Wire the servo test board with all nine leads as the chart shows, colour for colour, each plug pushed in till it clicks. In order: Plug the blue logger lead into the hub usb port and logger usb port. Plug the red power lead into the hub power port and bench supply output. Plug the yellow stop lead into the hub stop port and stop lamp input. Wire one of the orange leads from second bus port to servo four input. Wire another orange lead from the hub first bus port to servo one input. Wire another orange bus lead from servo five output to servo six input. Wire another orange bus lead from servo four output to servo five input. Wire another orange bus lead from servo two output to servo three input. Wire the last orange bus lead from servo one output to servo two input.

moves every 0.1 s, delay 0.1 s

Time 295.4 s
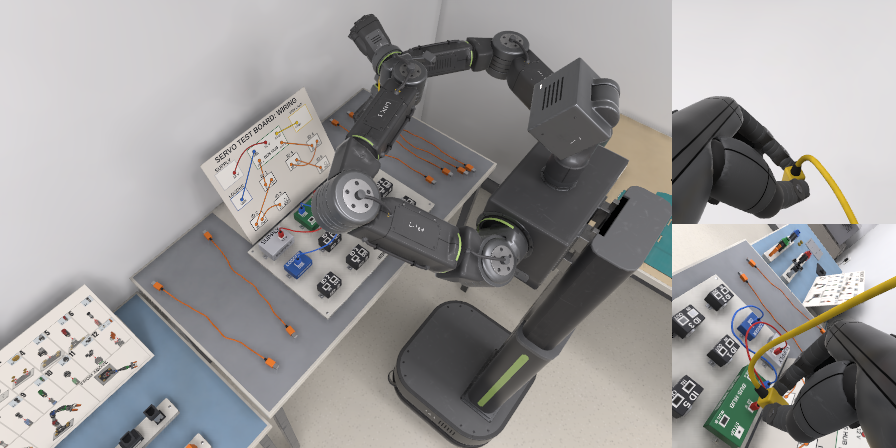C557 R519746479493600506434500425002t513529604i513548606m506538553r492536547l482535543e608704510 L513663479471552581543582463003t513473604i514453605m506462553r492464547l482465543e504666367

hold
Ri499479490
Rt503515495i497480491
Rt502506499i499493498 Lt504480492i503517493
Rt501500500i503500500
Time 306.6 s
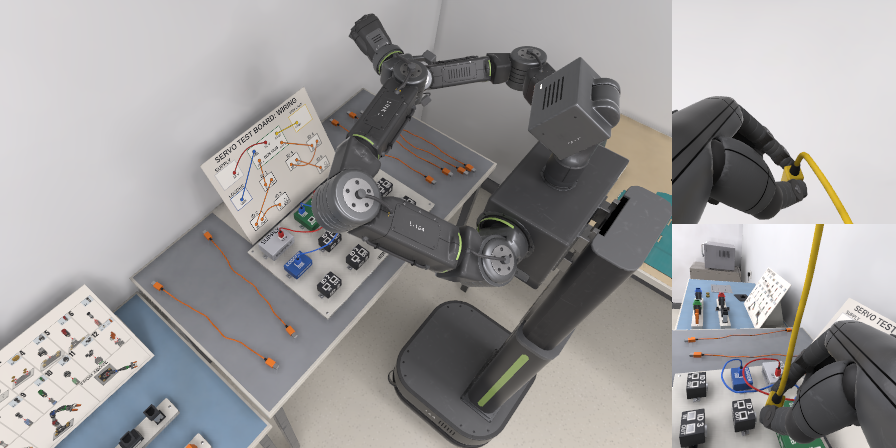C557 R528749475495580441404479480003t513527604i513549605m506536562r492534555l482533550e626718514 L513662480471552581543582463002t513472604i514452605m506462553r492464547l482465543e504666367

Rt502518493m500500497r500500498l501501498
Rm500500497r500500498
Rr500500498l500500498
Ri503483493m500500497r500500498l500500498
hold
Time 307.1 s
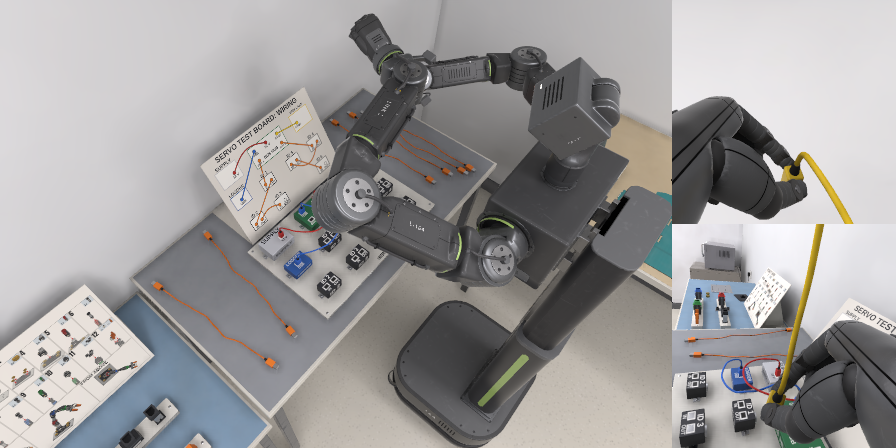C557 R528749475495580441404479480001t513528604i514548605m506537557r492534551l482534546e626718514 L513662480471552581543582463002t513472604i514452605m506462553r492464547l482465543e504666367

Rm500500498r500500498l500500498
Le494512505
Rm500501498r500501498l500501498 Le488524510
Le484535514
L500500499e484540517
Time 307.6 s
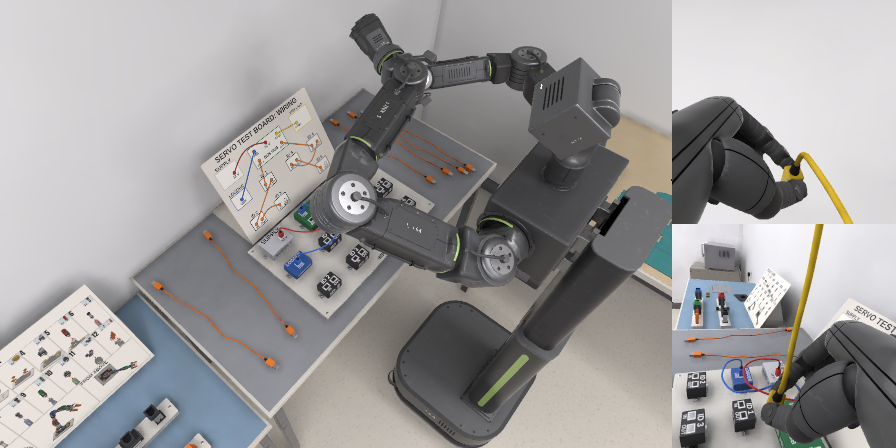C557 R528749475495580441404479480002t513529604i514549605m506537554r492534548l482534543e626718514 L514662480471552580543582462002t513472604i514452605m506462553r492464547l482465543e503669368

Le486541519
Rr499501499 Lt502482494i503519492e489536517
hold
hold
hold
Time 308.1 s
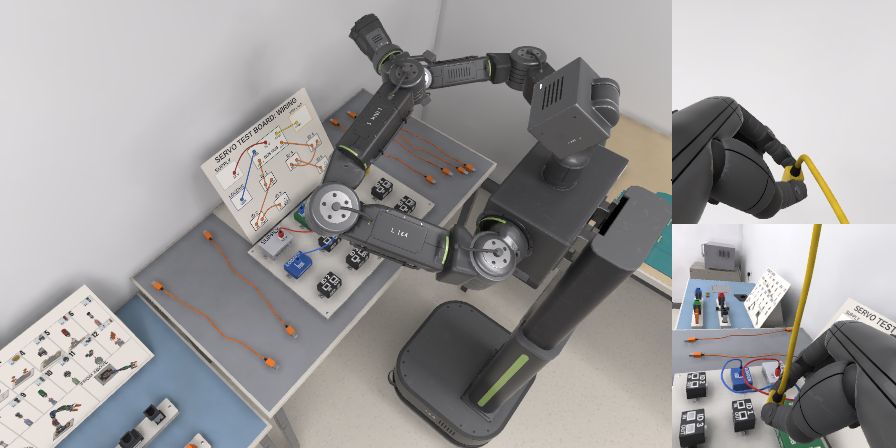C557 R528749475495580441404479480002t513529604i514549605m506538553r491535547l482535543e626718514 L513662480471552580543582462002t512472604i515453606m506462553r492464547l482465543e498682374

Lt504481493
hold
hold
R499500501500501500500 L496506497499501498500
R497501504500503499500 L491514494498501496500
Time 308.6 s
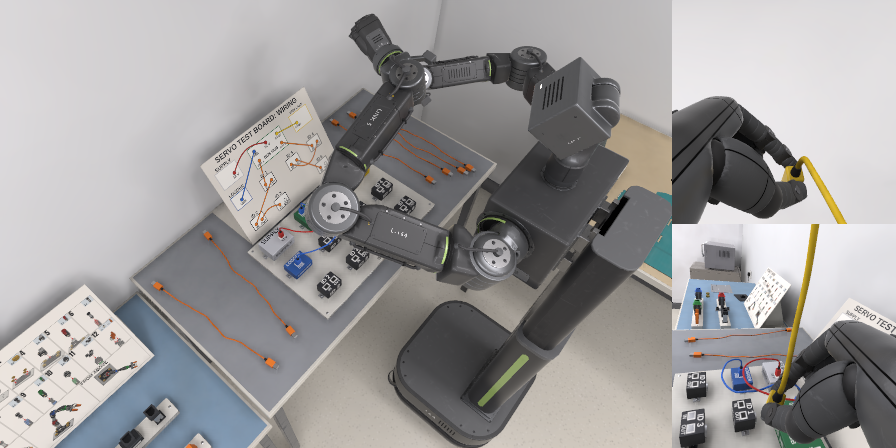C557 R528749475495580441404479480002t513529604i514549605m506538553r491535547l482535543e626718514 L514662480471552581543582463002t512472604i515453606m506462553r492464547l482465543e497683375

R494503508501506498500 L483527489497502492500t505481492
R491505512502508497500 L476538485496502489500
R489507516502511497500 L470547481495502487500
R488507518503512497500 L467553479494503486500e492530463
R488508519503513496500 L467555479494503485500e495527463
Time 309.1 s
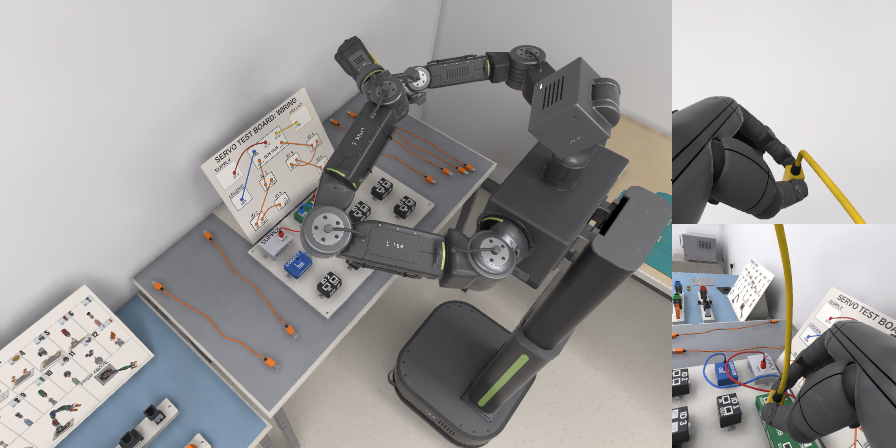C557 R524751480491581442402482489002t513529604i514549605m506538553r491535547l482535543e625717514 L505676475481559578552574457002t514472604i515452606m506462553r492464547l482465543e494691367

R488507519503513496500e492489500 L467556479494503485500e497525462
R488507519503513496500 L466556479494503485500
R487507519503513497500 L466557479494503485500
R487507519503513496500 L465557479494503485500
R487508519503513496500 L466557479494502485500t504482494i502519491
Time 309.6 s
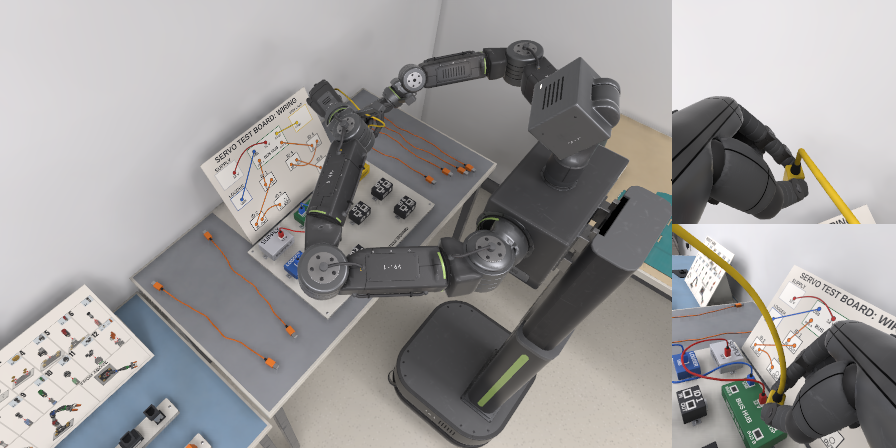C557 R519754488486584447401488506002t513529604i514549605m506538553r491535547l482535543e623713514 L492699467497568574564558449002t514472604i515452606m506462553r492464547l482465543e493701352

R487507519503513496500 L467557480494502485500
R488507519503513497500e492495498 L469556482494503484500e504510482
R488507520503513497500e486491497 L474557490494503485500e502509492
R488508520503513496500e485490496 L482557500494503485500t500481493i503517492e499508505
R487508520503512496500e483489495 L492558513493502485500
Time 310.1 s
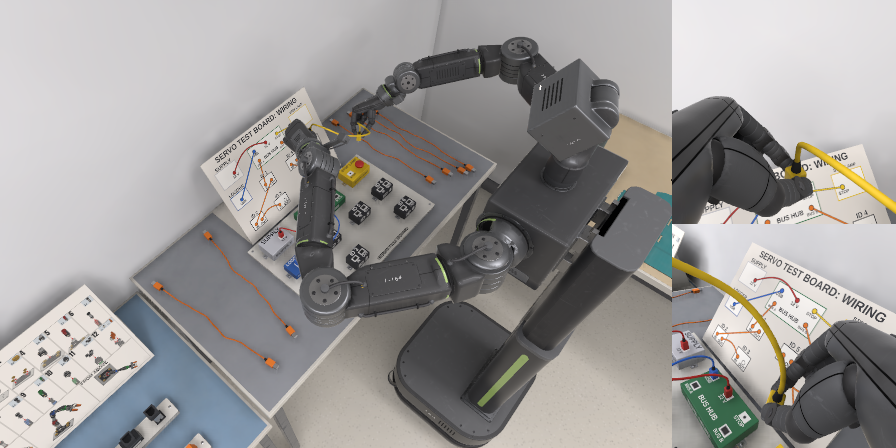C557 R513758496482587453403492523002t513529604i514549605m506538553r491535547l482535543e619710513 L479723461515572567572538442002t517473605i513453605m506462553r492464547l482465543e495708343

R487508520503513496500 L501559523493502485500
R488508519503512496500 L506560529493502485500t499481493i500519491
R489510517503512497500 L509560532494503485500
R491516513503511497500 L510561532494503486500t504481493
R493522507502509498500 L510561531495502487500
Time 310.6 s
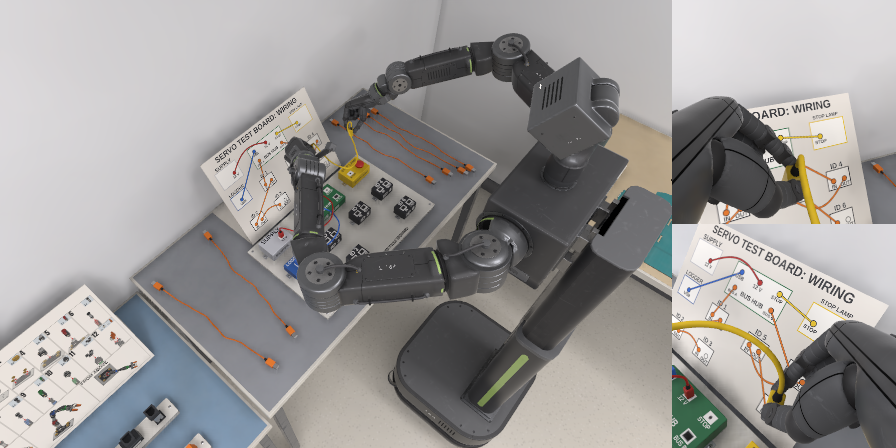C557 R508762504480589459408497539002t513529604i514549605m506538553r491535547l482535543e612707512 L480747470534573559575517437002t512472604i516453605m506462553r492464547l482465543e493713353

R495528503502507498500 L511562527496502489500e504523541
R497533498501505498500 L512563524496501491500e507525538
R499537496501504499500 L512565519497501494500e509528535
R499538495501504499500 L513565516498500496500e512532531
R499537495501504499500 L513564513499500497500e514533530
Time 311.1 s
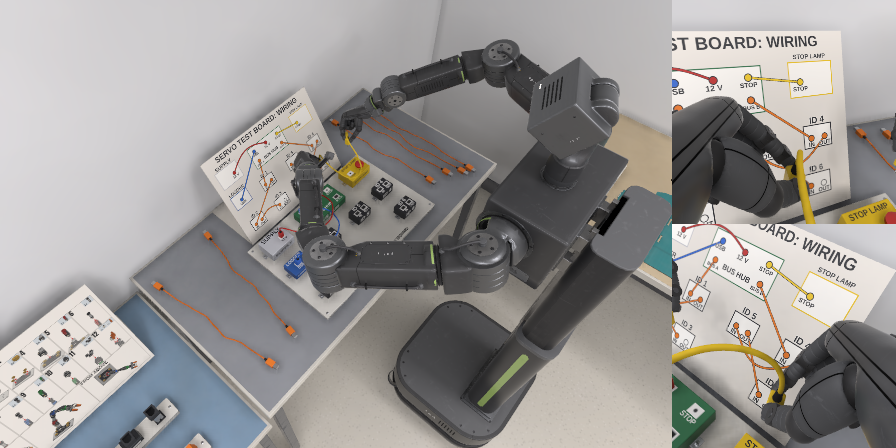C557 R506775505479590463412499547002t513529604i514549605m506538553r491535547l482535543e607710509 L484773480546571554575502434002t515472604i515453605m506462553r492464547l482465543e495723368

R499534495501504499500 L512561512499500498500e517533527
R500528495 L510550509e516529524
R500520496501502500500 L508537507
R501511497 L505521503
R501505498501501500500
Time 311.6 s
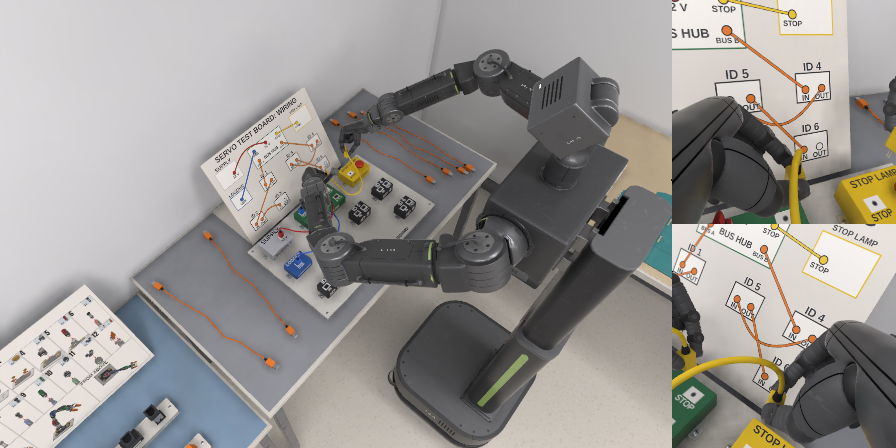C557 R505787504478591464414499551002t513529604i514549605m506538553r491535547l482535543e603715507 L488794485548570553575499433002t515472604i515453605m506462553r492464547l482465543e501735378

L502502500
hold
hold
R502499499
hold
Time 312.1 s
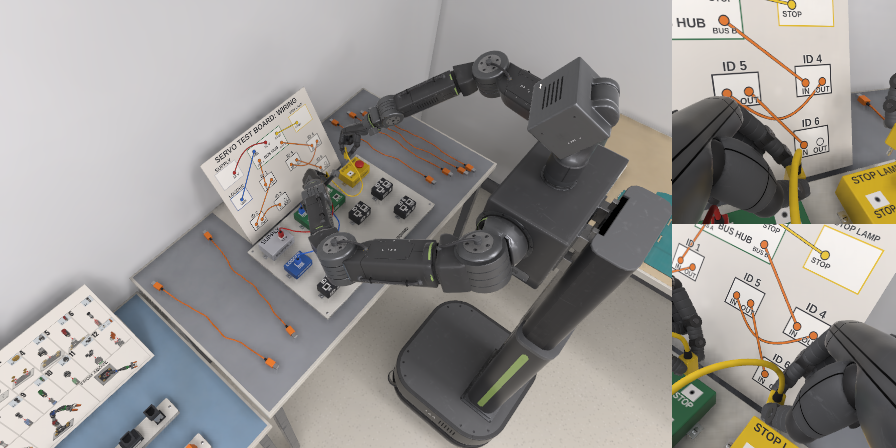C557 R505788504478591465414499551002t513529604i514549605m506538553r491535547l482535543e603716506 L488796485548570553575499434002t515472604i515453605m506462553r492464547l482465543e502737379

hold
Rt503516494i503482492r500501500 L502497499
hold
hold
hold
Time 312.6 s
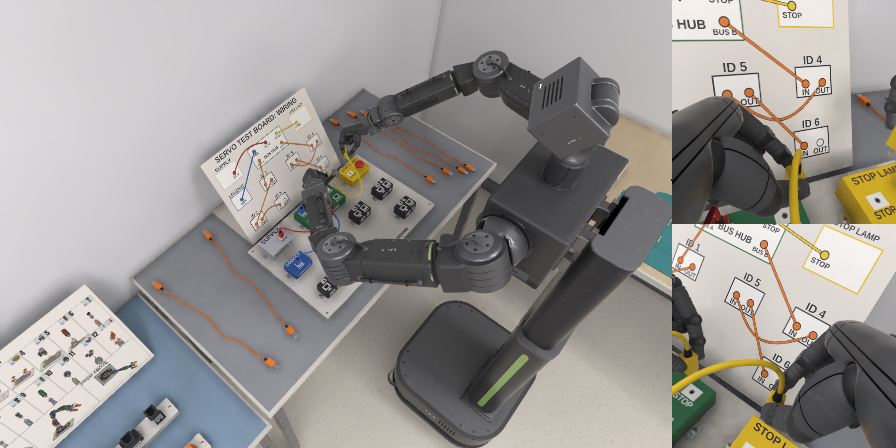C557 R505788504478591465414499551002t513529604i513548605m506538553r491536547l482535543e603716507 L488796485548570553575499434002t515472604i515453605m506462553r492464547l482465543e502736379

hold
hold
R503502497501500500500
R504506496502500501500
R507512494504500501500
R509517492506501502500
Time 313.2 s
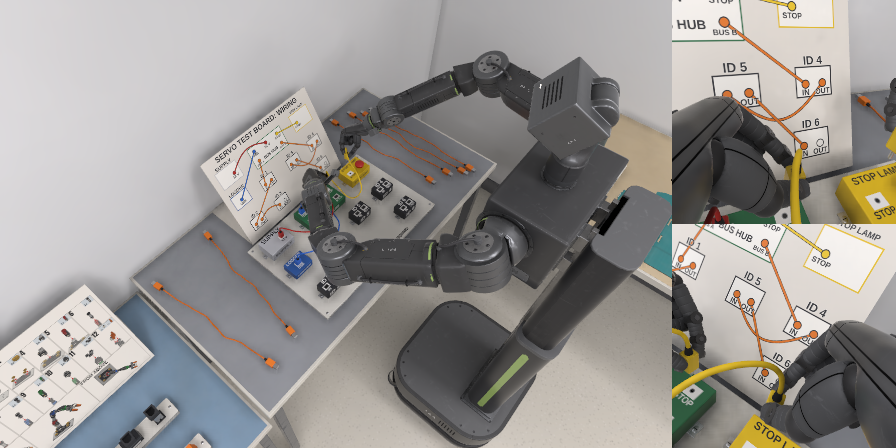C557 R505789504478591466414499551002t513528604i513548605m506538553r491536547l482535543e603716507 L488796485548570553575499434002t515472604i515453605m506462553r492464547l482465543e502736379

R510520492506501502500 L503499499
R509521493505501502500
R506519495
R504518497502500501500
R502513498
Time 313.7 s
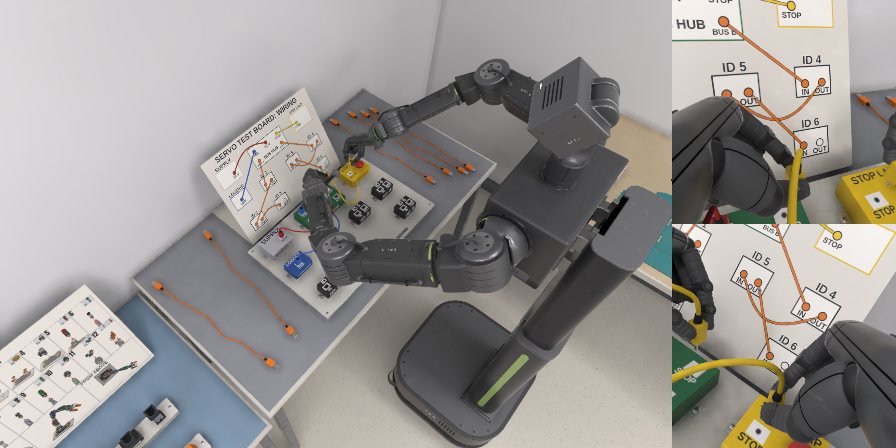C557 R508796501476593472415493552002t514528604i514548605m506538553r491536547l482535543e606723507 L488796485548570553575499434002t515472604i515453605m506462553r492464547l482465543e502736379

R501510498
hold
R501502499
hold
hold
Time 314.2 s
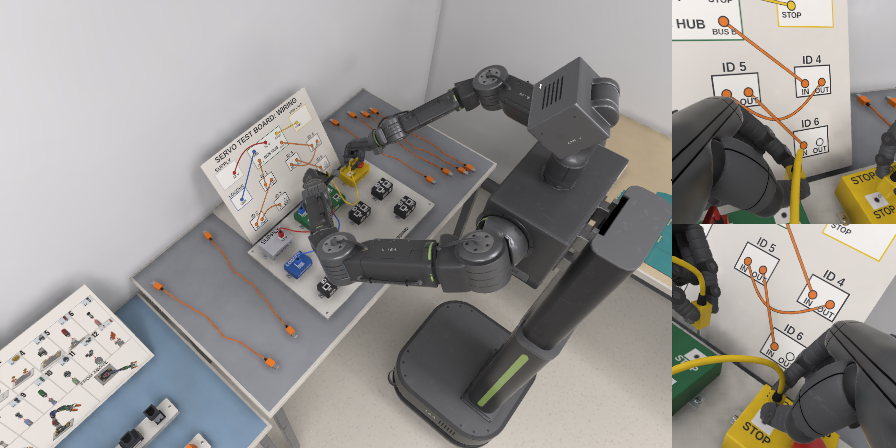C557 R508800501475593473415492552002t514528604i514548605m506538553r491536547l482535543e606727505 L488796485548570553575499434002t515472604i515453605m506462553r492464547l482465543e502736379

hold
hold
hold
R502499500
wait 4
R501500498
R501502498
R501504498
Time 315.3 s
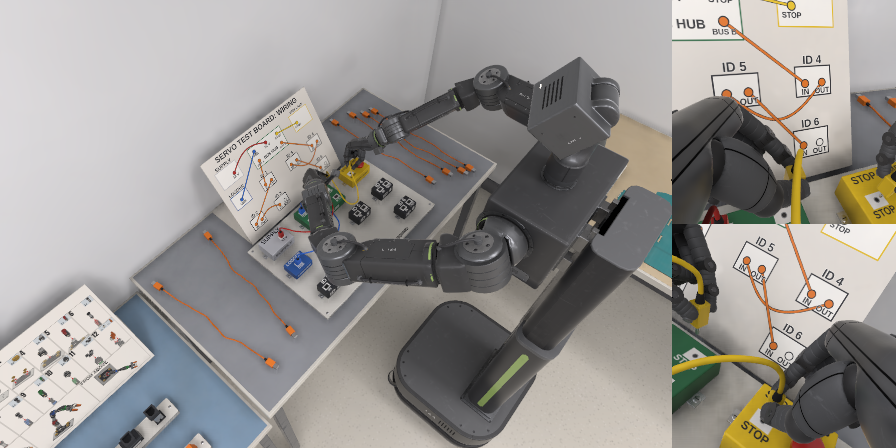C557 R508801501475593473415492552002t514528604i514548605m506538553r491536547l482535543e606727506 L488796485548570553575499434002t515472604i515453605m506462553r492464547l482465543e502736379

R501505499
R501506499
R501506499t501516494e493500497
R501506499e493500497
R501506499e494500497
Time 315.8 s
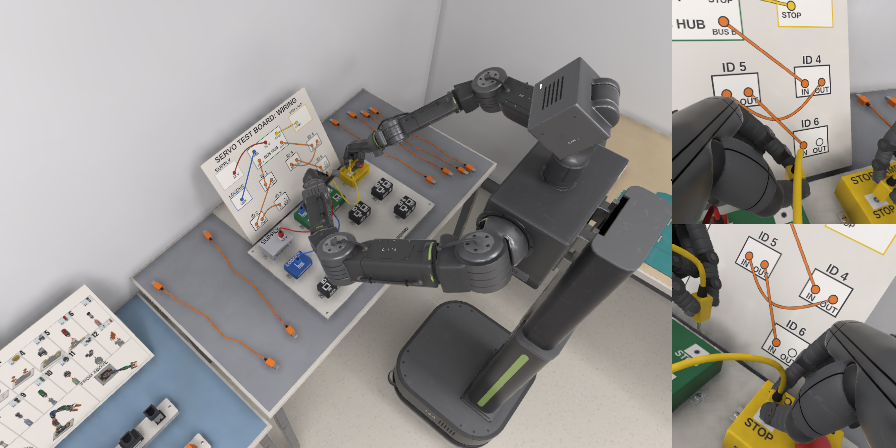C557 R508802501475593473415492551002t514528604i514548605m506538553r491536547l482535543e605728505 L489796485548570553575499434002t515472604i515453605m506462553r492464547l482465543e502736379

R501505499500500499500e496502497
R501504499e497502497
Re497501498
hold
hold
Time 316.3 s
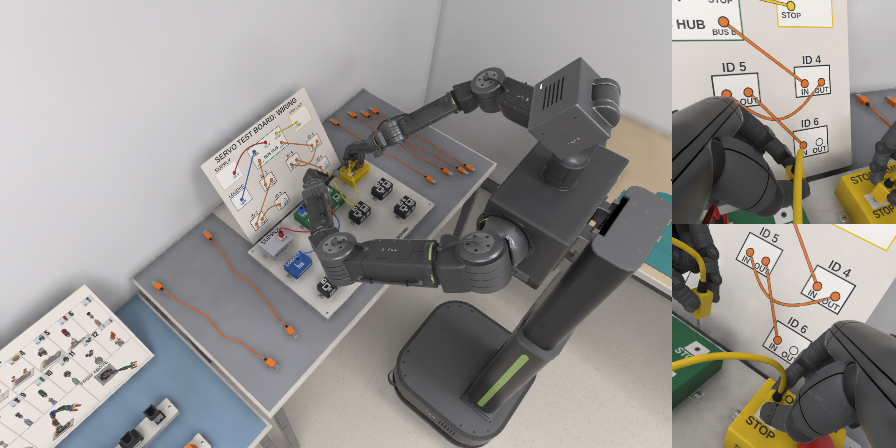C557 R508803501476593473415493551002t514528604i514548605m506538553r491536547l482535543e604728504 L489796485548570553575499434002t515472604i515453605m506462553r492464547l482465543e502736379

hold
Rt501520492i504479490
Rt502529486i506471483
Rt502530485i506470481
R502503499t503531484i507469481
R502505500
R502507500
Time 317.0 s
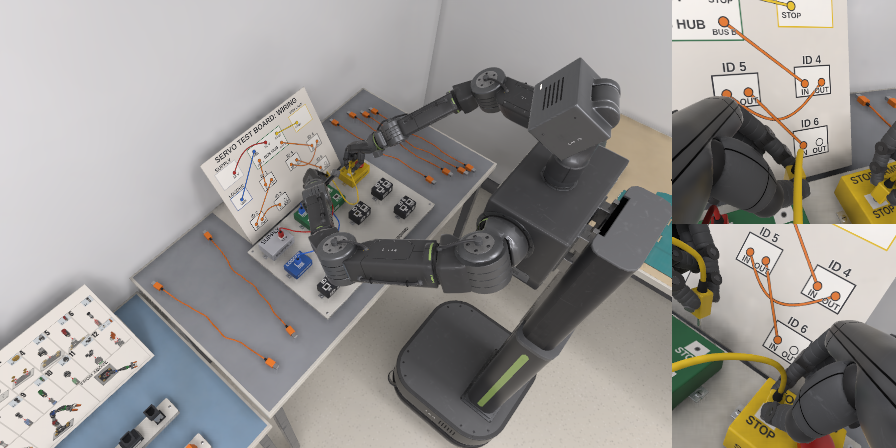C557 R508803501476593473415493552001t514529604i514548605m506538553r491536547l482535543e604727504 L489796485548570553575499434002t515472604i515453605m506462553r492464547l482465543e502736379

R502509500
R502510499
R502511500
R502511500
hold
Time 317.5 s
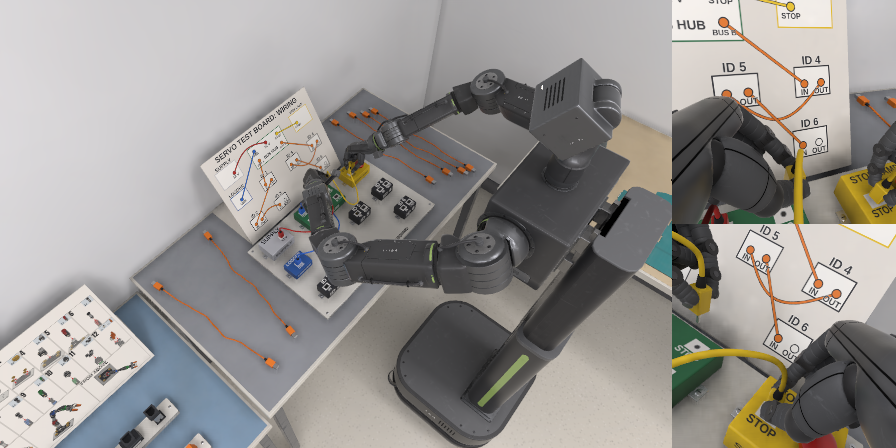C557 R508805501475593473415492551001t514529603i514548605m506538553r491536547l482535543e604728504 L489795485548570553575500434002t515472604i515453605m506462553r492464547l482465543e502736379

hold
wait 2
R502505499t501523490i505475487
R502504499t500508498i502491497
R502502499t500499500i500501500
R502500499t500499500
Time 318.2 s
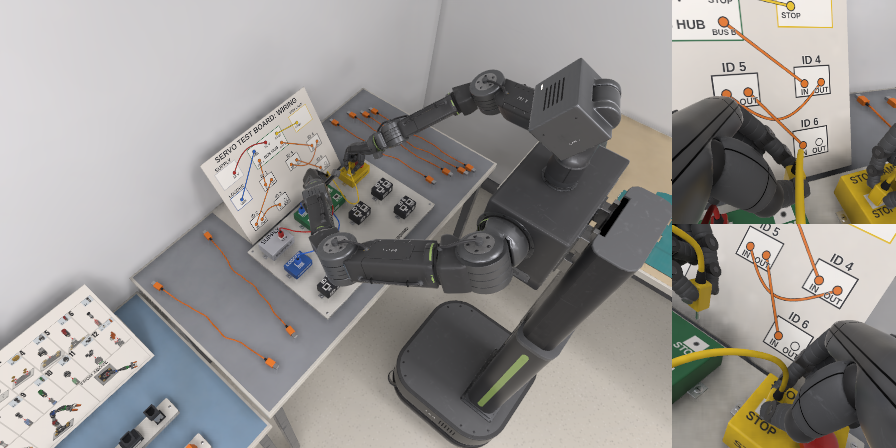C557 R508805502476593473415493551002t514528604i514549605m506538553r491536547l482535543e604729504 L489796485548570553575499434002t515472604i515453605m506462553r492464547l482465543e502737379

R503495501t500498500i499501500
R505489504t500498500i500501500
R508480509t500495500i500505500m500500501r500499501l500500501 L502500498
R510471513t499492500i499509500m500499504r500499504l501498502 L502502499
R512459517i499508500m500499503r500499503l500499504 L501504499
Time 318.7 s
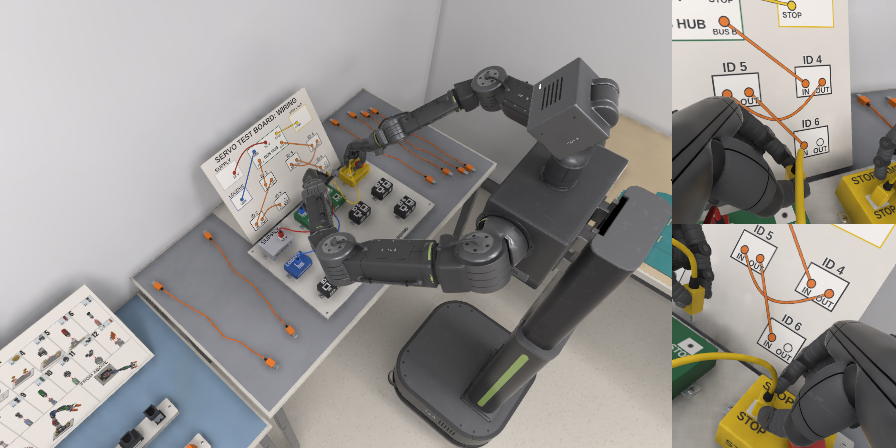C557 R509802503476593473415493552009t514524604i513554605m506538554r491535548l482535543e605727505 L488796485548570553575499434002t515472604i515453605m506462553r492464547l482465543e502736379

R512451517m499499506r500499505l500499503e511458514 L501504499501499501500
R511451514m499500505r500499504e512459512
R508457509t499499501m500500505r500499504l500500501e509464508 L501502498
R506471504m500500502r500500502l500500501e504476504
R503483501m500500502l500500501e500485501 L501499499
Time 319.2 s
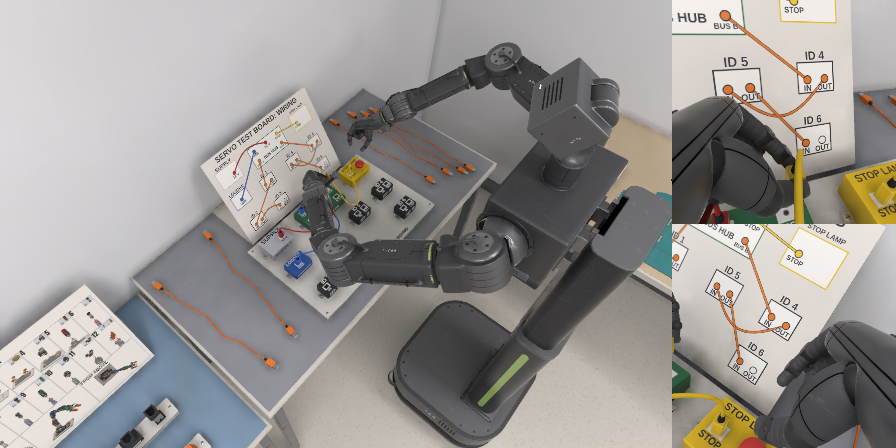C557 R513785510475593473415492552018t513518604i513561605m505536561r492534554l482533547e611713511 L488798485547570554575500434002t515472604i515453605m506462553r492464547l482465543e502738379

Rr500500501l500500501
R501497499l501500501
Rl501500501
Rl500500501
Rl500500501
Rl500500501
hold
L502499499
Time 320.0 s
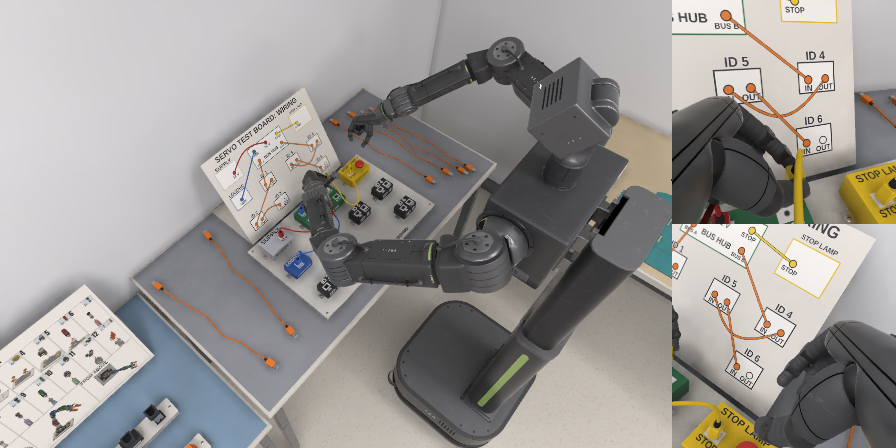C557 R513782510476593473415493552018t513518605i513561605m505536563r492534556l482533550e611709511 L488798485547570554575500434002t515472604i515453605m506462553r492464547l482465543e502738379

L502501499
L503504499500500501500
L503508498
L503512498500500502500t500480492
L503513498
L503513499
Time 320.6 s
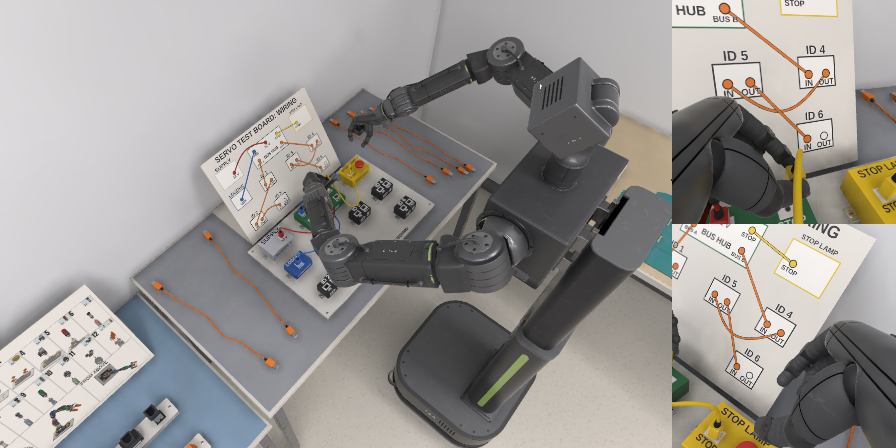C557 R513782510476593473415493551018t513518605i513561605m505536563r492534556l482533550e611709511 L488800485546570554575501434002t514472604i515453605m506462553r492464547l482465543e503740380

L503510499
L502509499
L502507498
L502507499501500500500
L502507498
